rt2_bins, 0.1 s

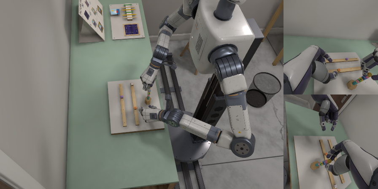R 338 -2 187, 0 -1 -100, 69 72 -1, 15, tips 15 30 124, 23 60 125, 6 60 125, -10 42 57, -22 41 52. L 381 132 192, 7 -74 -67, -100 -10 0, 20, tips 15 -22 124, 15 -71 126, 6 -43 74, -10 -41 66, -21 -39 59. Base. Camera 541 828 1388, -10 -55 -83, -99 14 3

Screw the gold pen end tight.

0 128 128 128 128 128 168 212 128 128 128 128 128 128 128 128 128 128 127 129 128 128 129 128 128 128 128 128 128 202 128 128 128 128 128 128 128 128 128 128 128 128 128 128 128 128 128 128
